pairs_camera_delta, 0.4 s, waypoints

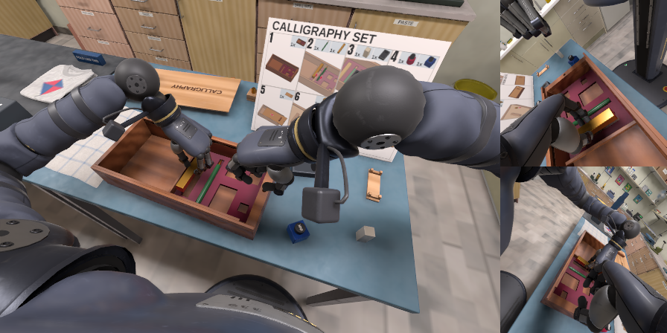R 13 33 376, 0 57 82, -91 -34 23, 8, tips 17 30 106, 18 63 108, 6 43 74, -10 40 66, -21 39 60. L -142 -2 536, -15 53 84, -92 -39 8, 14, tips 15 -32 124, 24 -61 125, 7 -61 126, -10 -43 56, -22 -42 51. Base. Head 16 56. Camera 511, 0 -57 -82

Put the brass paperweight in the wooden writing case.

R: position x=+0 y=+0 z=-1 grip=+1 thumb thumb_x=+0 thumb_y=+0 thumb_z=+0 index index_x=+0 index_y=+0 index_z=+0 middle middle_x=+0 middle_y=+0 middle_z=+0 ring ring_x=+0 ring_y=+0 ring_z=+0 little little_x=+0 little_y=+0 little_z=+0 | L: position x=+0 y=+7 z=+9 rotation rx=+0.1 ry=-0.1 rz=+0.0 grip=-14 thumb thumb_x=+2 thumb_y=-22 thumb_z=-8 index index_x=-2 index_y=+12 index_z=-4 middle middle_x=-1 middle_y=+12 middle_z=-5 ring ring_x=+0 ring_y=+0 ring_z=+0 little little_x=+1 little_y=+1 little_z=+0 | base forward=+0 left=+0 turn_left=+0.0
